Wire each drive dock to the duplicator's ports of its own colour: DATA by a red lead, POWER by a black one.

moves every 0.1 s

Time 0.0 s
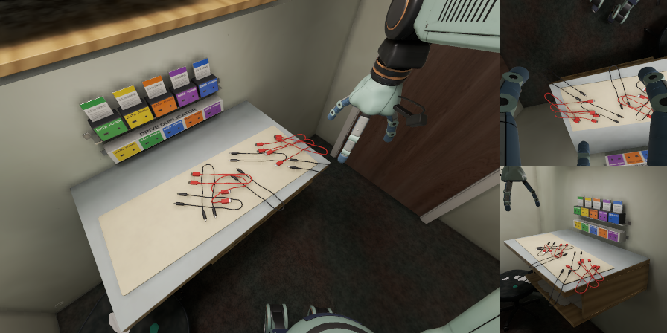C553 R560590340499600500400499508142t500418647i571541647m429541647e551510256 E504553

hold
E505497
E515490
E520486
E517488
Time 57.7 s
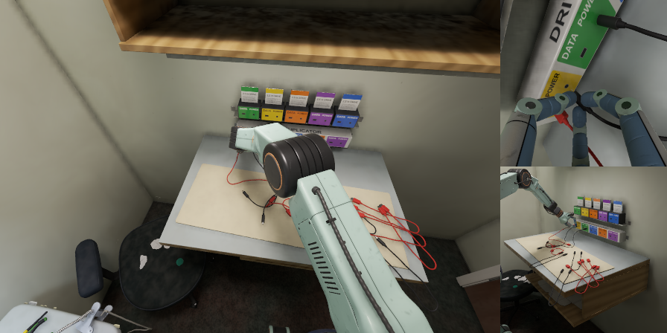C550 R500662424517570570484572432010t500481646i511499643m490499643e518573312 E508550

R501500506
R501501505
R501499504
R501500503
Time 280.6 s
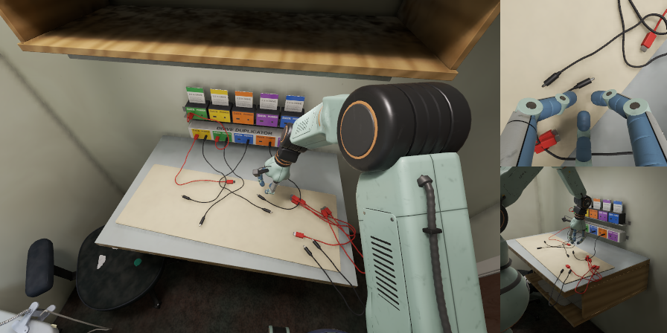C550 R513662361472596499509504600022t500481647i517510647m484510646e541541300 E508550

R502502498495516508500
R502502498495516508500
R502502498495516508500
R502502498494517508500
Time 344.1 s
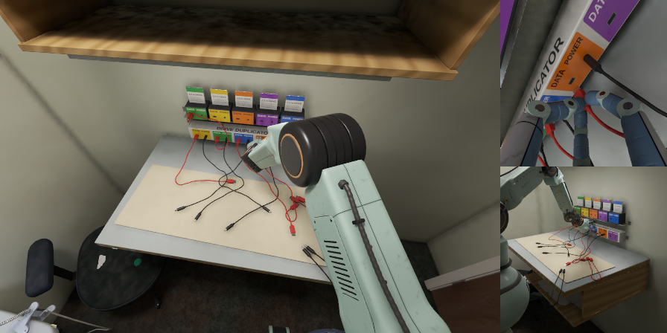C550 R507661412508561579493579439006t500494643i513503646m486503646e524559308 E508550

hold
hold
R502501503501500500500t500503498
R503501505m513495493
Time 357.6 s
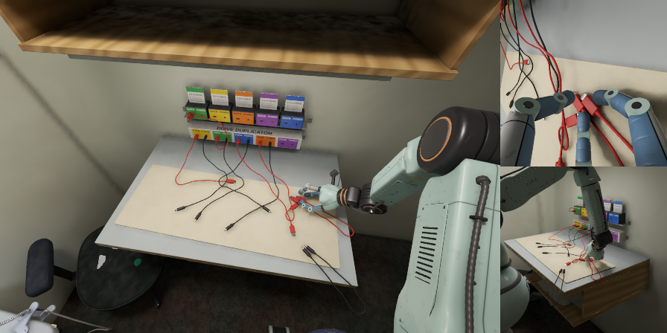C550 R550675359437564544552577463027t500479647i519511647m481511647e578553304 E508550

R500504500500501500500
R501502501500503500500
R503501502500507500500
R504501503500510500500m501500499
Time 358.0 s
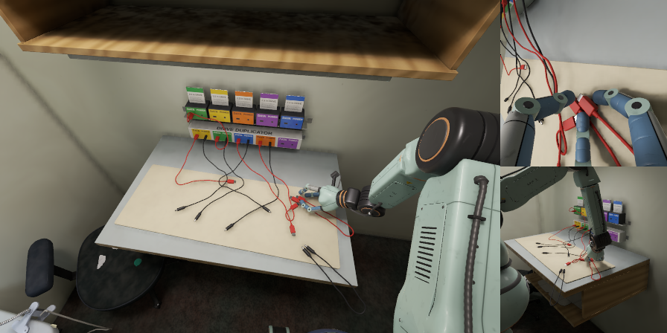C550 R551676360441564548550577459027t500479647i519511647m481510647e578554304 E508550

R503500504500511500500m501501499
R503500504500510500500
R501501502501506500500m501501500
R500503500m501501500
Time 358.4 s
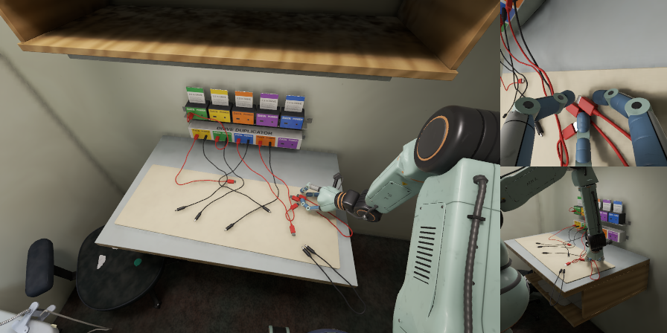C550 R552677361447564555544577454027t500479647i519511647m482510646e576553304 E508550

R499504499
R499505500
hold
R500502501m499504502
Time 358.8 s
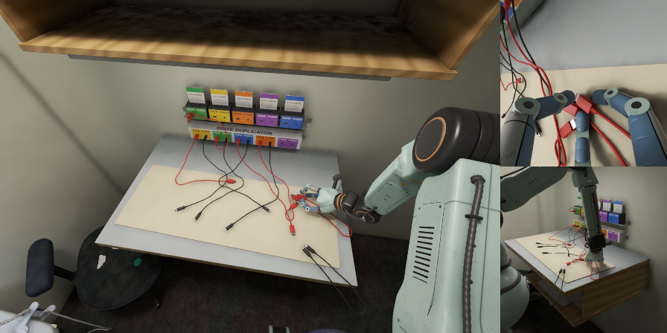C550 R552678361446564555544577454025t500479647i519510647m483508645e577554305 E508550

hold
Rm499505502
Rm499506502
Rm498507502
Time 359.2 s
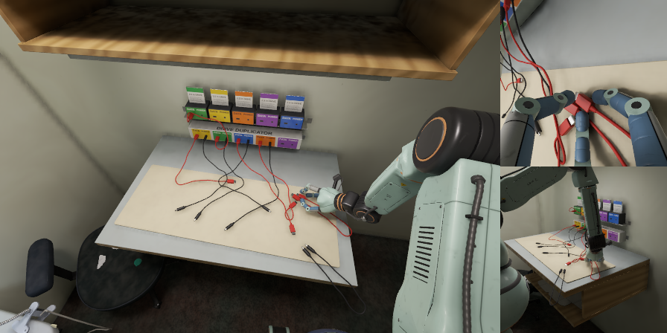C550 R552678361446564555544577454025t500479647i519510647m483508646e577554304 E508550

hold
Rm498508503
hold
Rm497509503
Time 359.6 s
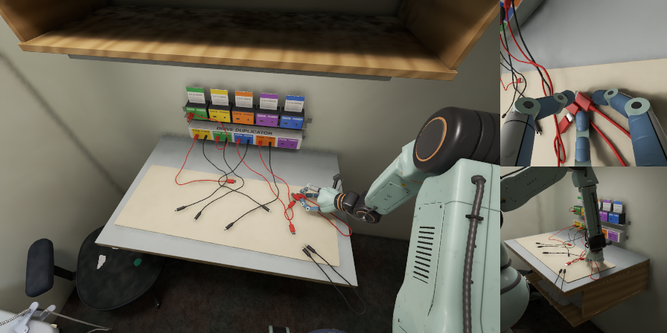C550 R552677361446564555544577454025t500479647i518511647m483508646e577554305 E508550

hold
Rm497510502
hold
Rm496510502
Rm496511503
R499501500
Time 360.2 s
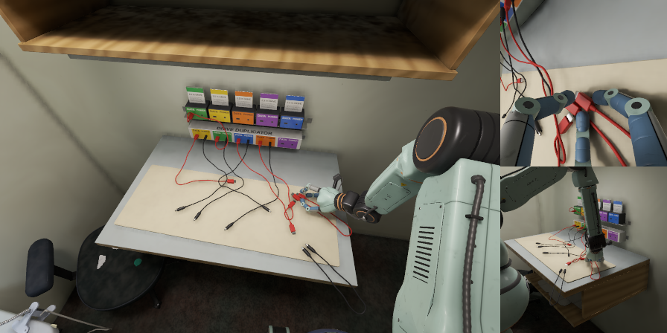C550 R552677361446564555544577454026t500479647i518511647m482509646e577554304 E508550

R499497500m496511503
R499496500500496499500m496511503
R499498501500490499500
R499500502500486500500
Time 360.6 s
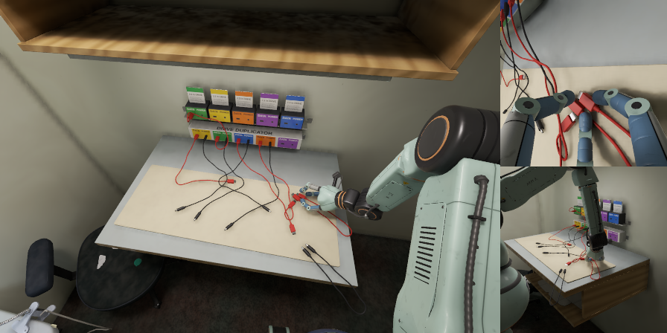C550 R552676361443564552548577457028t500479647i518511647m482514648e577553304 E508550

R500501504500484500500m496506501
R501501505499487500500m496505501
R503502505
R504501505500498500500m499504500
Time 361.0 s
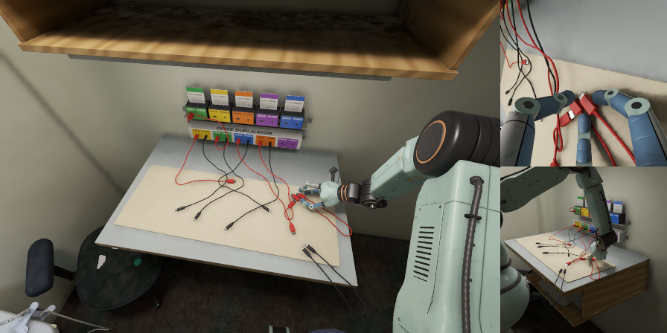C550 R552676362435564541554577465030t500479647i518511647m478513648e579556305 E508550

R504501506
R502500504m503503499
R500499501m503500499
R498499498m503498499
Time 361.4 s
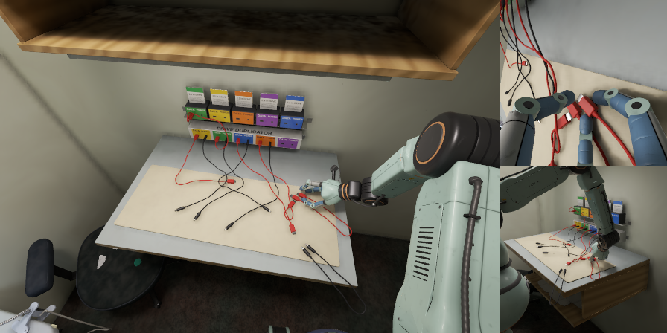C550 R553676364435564541554577466030t500479647i518511647m479516648e579557305 E508550

Rm502495499
R500499500
hold
R500500500m501498500
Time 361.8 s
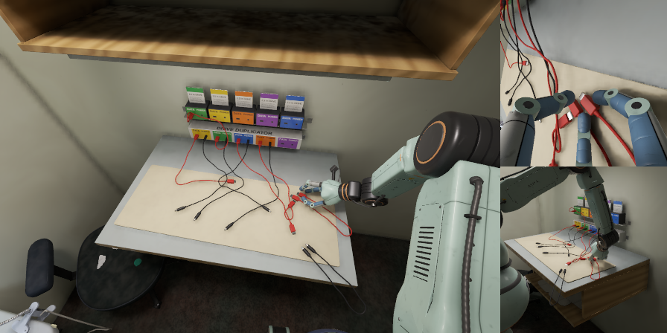C550 R552676364435564541554577466027t500479647i518511647m481512647e579557305 E508550

R500501499m501499500
R499503499500498500500
R499503499
R500503500
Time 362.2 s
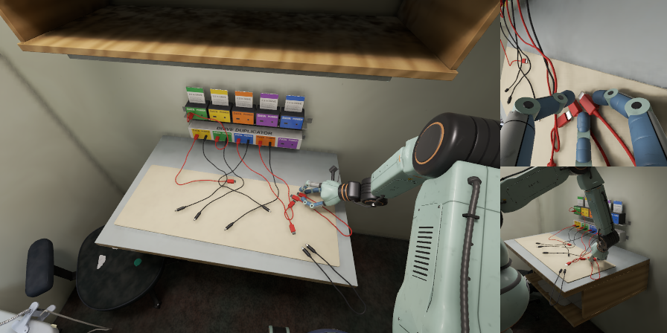C550 R552677363434564540555577467027t500479647i518511647m482511647e579557305 E508550

R500503500
R500504500
R500504499
hold
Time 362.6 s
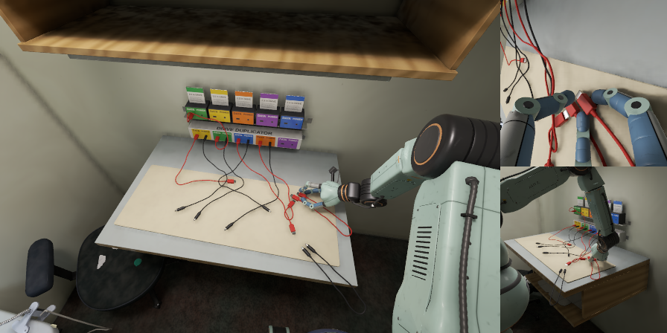C550 R552678363434564540555577467026t500479647i519509647m482509646e579558306 E508550

Ri500501500
hold
Ri500502500m499502500
Rm499503500
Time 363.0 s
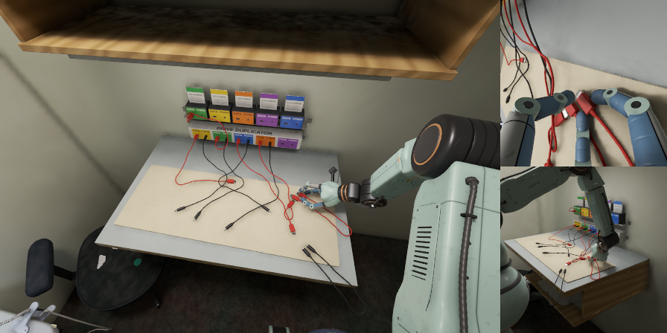C550 R552678363434564540555577467025t500479647i519509646m482509646e579558306 E508550

Ri500503501m499503501
Rm499504501
hold
Rt500505500i496499500m504500501
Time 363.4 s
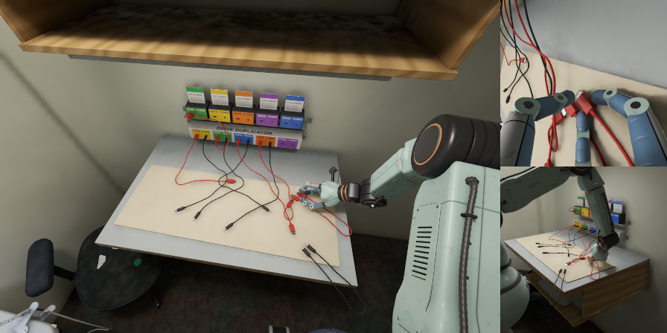C550 R552678363434564540555577467025t500479647i518509646m482509646e579558306 E508550

Rm504499500
Rt500505500i495498500m505499500
Rt500505500i496498500m505498500
Ri496498500m505498500
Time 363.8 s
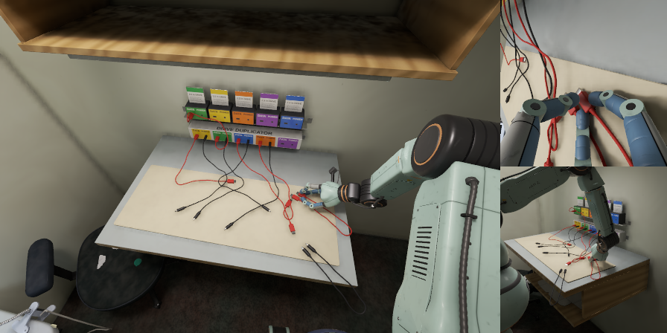C550 R552678363434564540555577466015t500486647i514507647m484507647e579558306 E508550

Rt500506497i491496495m510496495
Rt500514493i481490489m520490488
R500500501t500516491i477488485m524488485
Rt500511494i478491487m522491487
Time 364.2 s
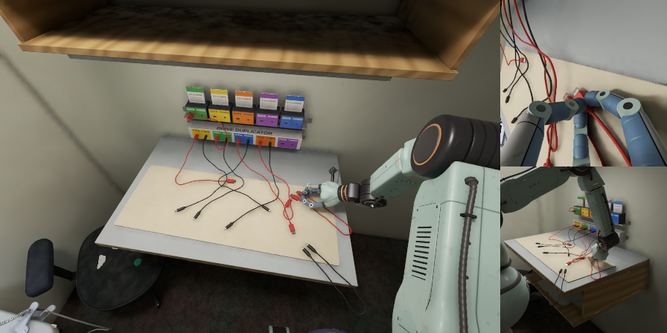C550 R552678363434564540555577467005t500496642i513503645m487503645e579559306 E508550

Rt500504498i483494491m517495491
Rt500503499i483495492m516496492
Ri484496493
Rt500502499i485496493m515497493
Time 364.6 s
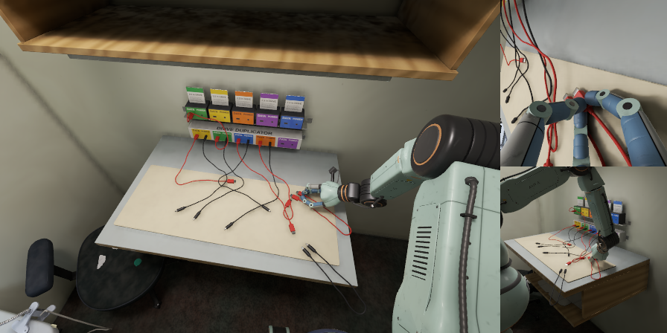C550 R552678363434564540555577467005t500495643i513503646m487503646e579559306 E508550

R500499500t500501500i487497494m512498495
R500497500t500499500i489498495m511499496
R500495500i490499496m510499496
R500492500t500498501i492500497m508500497
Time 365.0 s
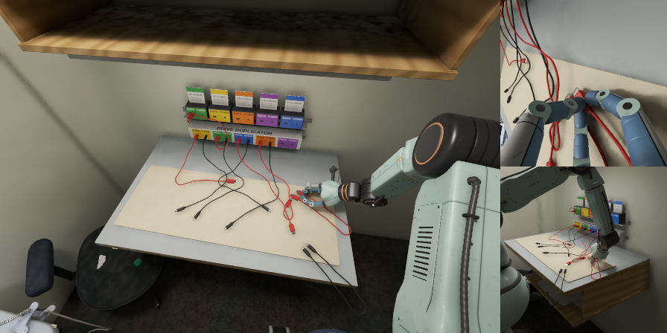C550 R552676363434564540555577467007t500494643i513503646m486503646e579558305 E508550

R500488500
R500484500t500499500
R500482500t500499500
R500482500
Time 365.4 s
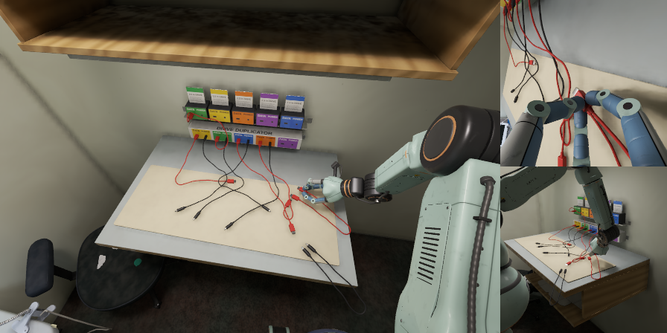C550 R552669363434564540555577467008t500493644i513503646m486503646e578553303 E508550

R500486500t500501500i489498496m511499496
Rt500503499i488497494m512498494
Rm513497494
R500500500t500501500i489498495m511498495
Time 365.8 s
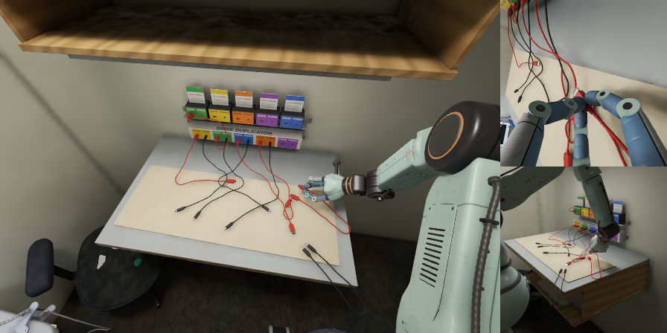C550 R552667363434564540555577467007t500494644i513503646m486503646e577550301 E508550

Ri490499496m510499496
R496494502t500499500i491499496
R489482506i491500497m509500497
R482474501t500498500i492500497m508500497
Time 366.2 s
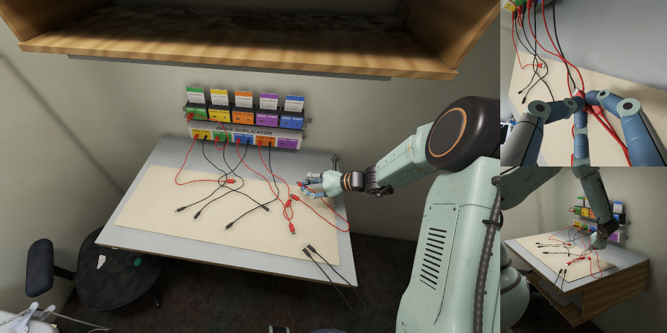C550 R549662365434564540555577467008t500493644i514504647m486504646e575547300 E508550

R478475483t500499500i491499496m509499496
R480482473501497499500t500501499i489498495m511498495
R487489477502492496500t500504499i487496494m513497494
R493495485503487493500t500505498i485495492m515496492
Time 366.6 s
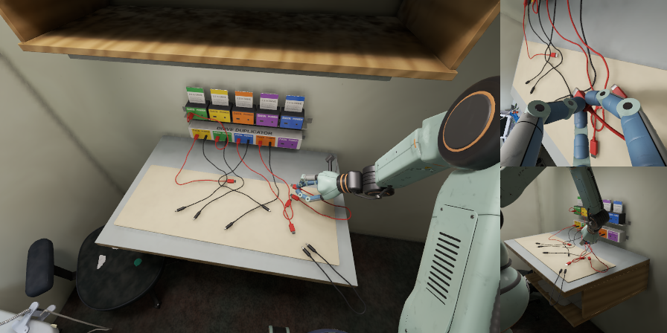C550 R542655355434566536560575473007t500494643i513503646m486504646e570538294 E508550

R496498491504484492500i484495492m516495492
R497498493504483492500t500502499i486497493m514496493
R497498493504483492500t500501500i487498494m512498495
R497498493504483492500t500499500i488498495
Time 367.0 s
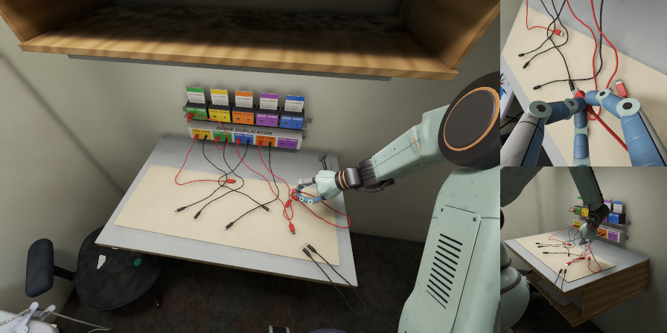C550 R540654351435572524574568494006t500494643i513503646m486503646e568535293 E508550

R497498494504483492500i489499495m511499496
R497498494504483492500t500499500i490499496m510499496
R496498494503483492500
R497498494503483492500t500501500i488498495m512498495
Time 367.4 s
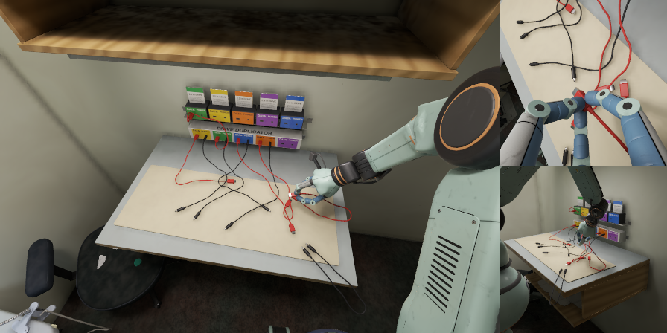C550 R539654348440579512580558518007t500493643i513503646m486503646e565534292 E508550

R497498493504483492500t500502499m513498494
R496498493504483492500
R496497494504483492500t500501500m512498495
R496498494503482492500i488499495
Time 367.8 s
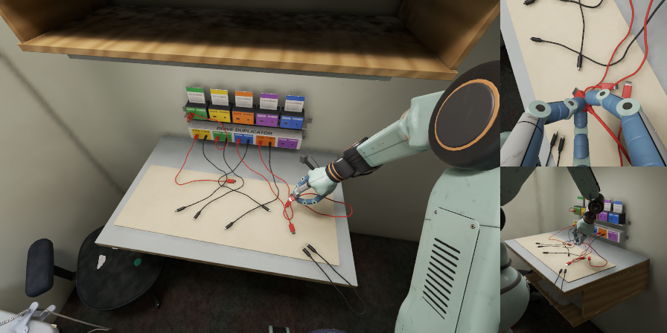C550 R538653345448585503578546541007t500494643i513503646m486503646e561532290 E508550

R497498494503482492500
R497498494503483493500t500499500i489499496m511499496
R497498493503483493500i491499496m510500496
R496498493503482492500t500498501i492500497m509500497
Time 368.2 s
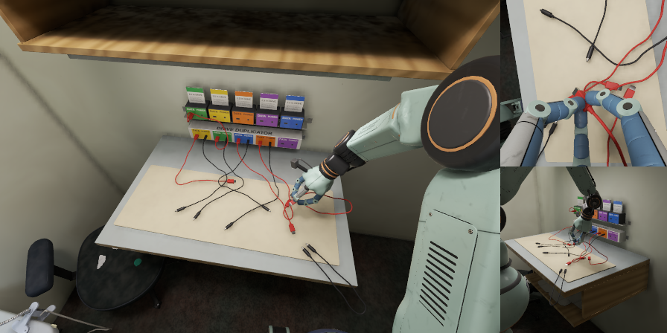C550 R537652342458591495569536563007t500493643i513504647m486504646e557530289 E508550

R496498493503482492500
R496498494503482493500t500500501i490498496m510498496
R496498494503483493500t500495503i497502500m503502500
R496498494503483493500t500495502i497503500m504503500
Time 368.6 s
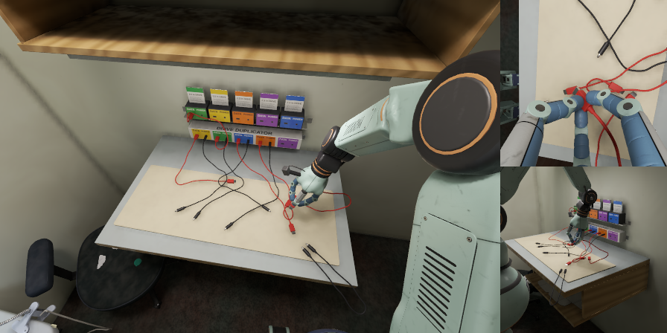C550 R535651339471595490553525581011t500490646i514505647m485505647e553528287 E508550

R496498493502482493500i496503500m505503500
R496498493502482493500i495502499m506502499
R496498494502482493500i494501498m507501498
R496498494502482493500m507500497
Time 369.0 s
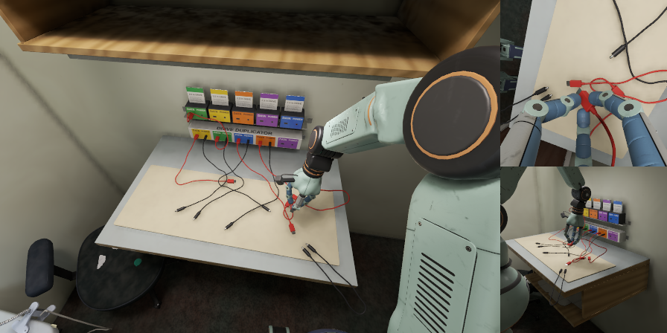C550 R534651336484598486531518593014t500488646i514508648m486508648e548527285 E508550

R496498494502482493500i493499497m508499497
R496499493502482494500
R496499493501483494500i492498496m509498496
R495498494501482493500i491498496
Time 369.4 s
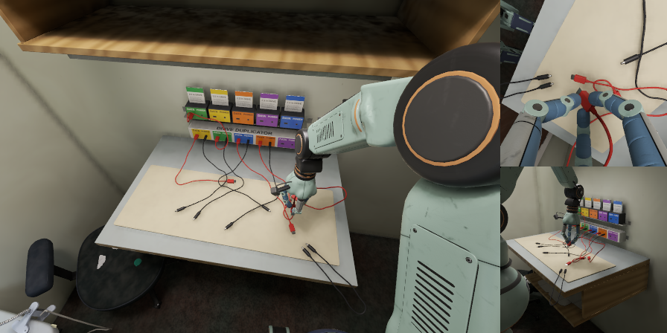C550 R533650333497599486507514599013t500488646i514508648m486508648e544525283 E508550

R495498495502482493500m510498496
R494498495502482494500i490498496m510498496
R495498495501482494500m511498495
R495499497501482494500i489497495
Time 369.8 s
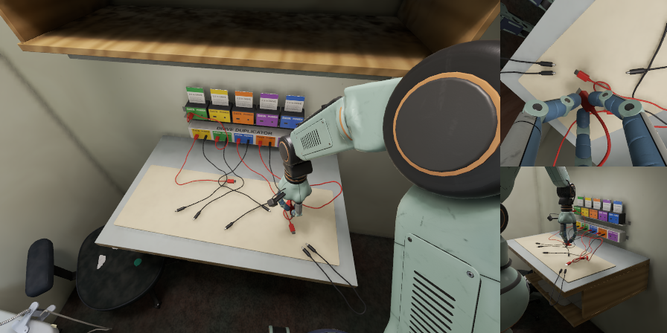C550 R531649331510599490480512597013t500488646i514507648m486507648e540524281 E508550

R496500502502482494500m512498495
R496500506502482494500i488497495m512498495
R497501507502482493500i487497495
R497501507502483493500m513498494
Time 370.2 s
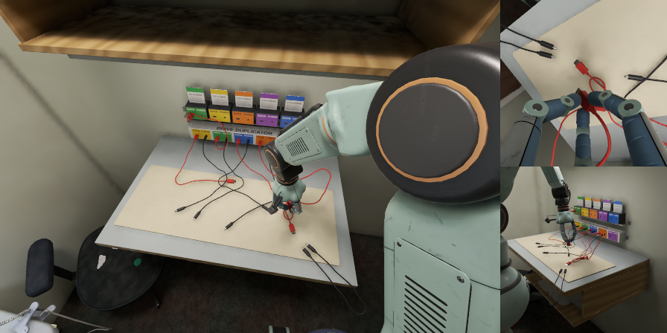C550 R530650334521598497456512589013t500488646i514507647m487507647e537524281 E508550

R498501507502482493500i486497494
R498501507501482493500m514497494
R498501507501482493500
R499501508502482493500i485497493m515497493
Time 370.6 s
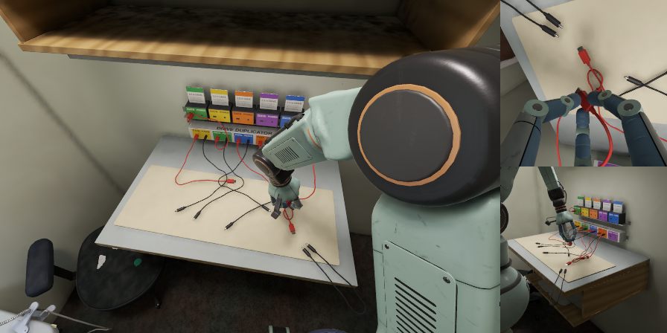C550 R529650337531595506435516574012t500488646i514506648m487506647e533525281 E508550

R499501508501483493500
R499501508501483492500i484497493m516498493
R499502508501482492500
R500502507501482493500i483498493
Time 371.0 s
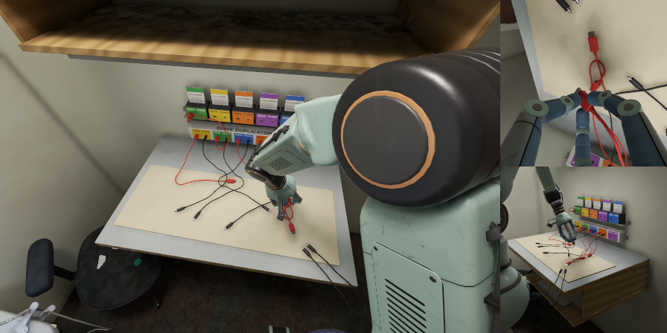C550 R529651341539591517420524555012t500488646i513506647m487506647e530526282 E508550

R500501507500482493500m517498492
R500501508500482492500i482498492
R499501508500483492500m518498492
R499502508500483492500
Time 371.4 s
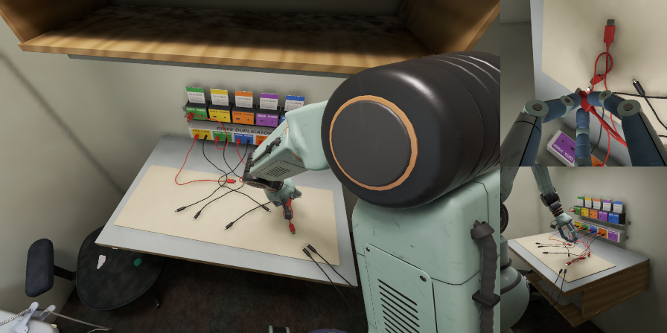C550 R529651345543586527412534533012t500488646i513506647m487506647e528527282 E508550

R500502508500482492500i481498491m519498492
R500501508500482492500
R500501508500482492500m519498491
R499502508500483492500i480497490m520497490
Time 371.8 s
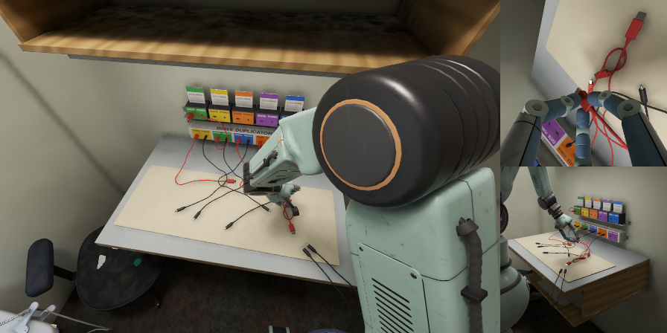C550 R529652349544581539411545508012t500488646i513506647m487506647e527528283 E508550

R500502509499483492500
R500501509499483493500i479497490m521497490
R500501509499482492500
R500502509500482492500i479497489
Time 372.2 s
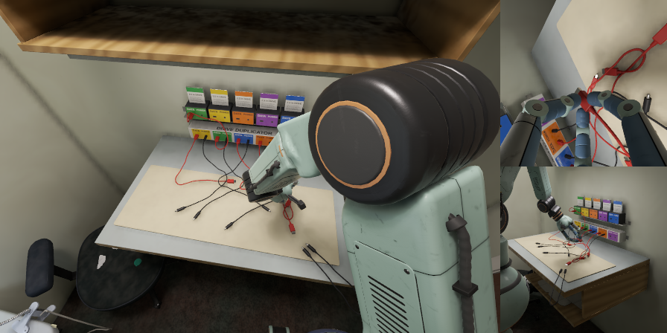C550 R529652353542577549418555485012t500488646i513506647m487506647e526529284 E508550

R500502509500483492500i478497489
R500501509499483492500m522497489
R500501509499483492500
R501502510499482492500i477497488m523497488
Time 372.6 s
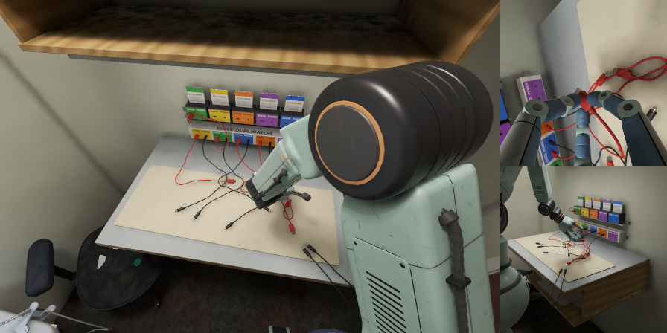C550 R529653357537573558432564464012t500488646i513506647m487506647e527530286 E508550

R501502510499483492500
R501502510499483492500
R500502510500483492500i476497488m524497488
R500501510500482492500
